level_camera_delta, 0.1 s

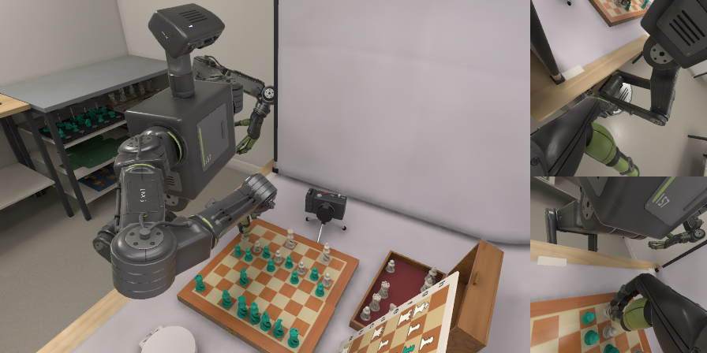R -63 620 687, 1 100 0, -30 0 95, 2, tips 15 38 125, 24 56 126, 6 54 126, -10 42 58, -22 41 53. L -135 598 1207, -87 48 10, -24 -60 76, 96, tips 15 12 123, 21 -106 124, 4 -106 125, -13 -107 122, -28 -104 102. Base. Camera 1453, -1 55 84, 100 1 0

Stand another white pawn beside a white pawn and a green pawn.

R501511500500500500498t500508497i499495498m500496498r500500501l500500500 L500500500500500500500 B500500500
